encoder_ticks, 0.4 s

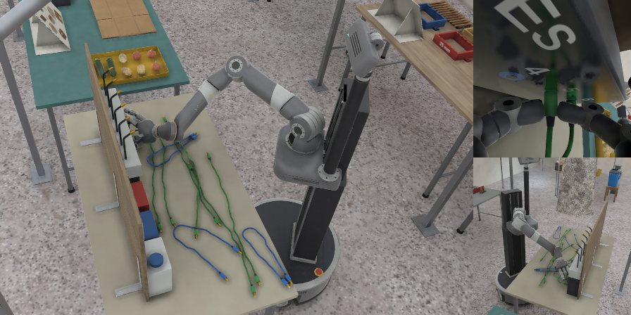R joints 33 74 52 95 41 -65 -19, 867 -19 860, 88 -21 -43, 29 -48 83, 11, tips 0 -20 158, 30 95 176, 0 15 160, -30 95 176. Torso joints 741. Base. Camera 232 1498 2454, 5 -68 -73, -98 -17 9
2429,2893,2644,3130,2510,1310,1828,11,0,-20,158,30,95,176,0,15,160,-30,95,176,741,0,0,2048

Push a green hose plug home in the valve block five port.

2429,2893,2644,3130,2510,1311,1827,28,0,-27,159,30,112,167,0,24,160,-30,112,167,741,0,0,2048
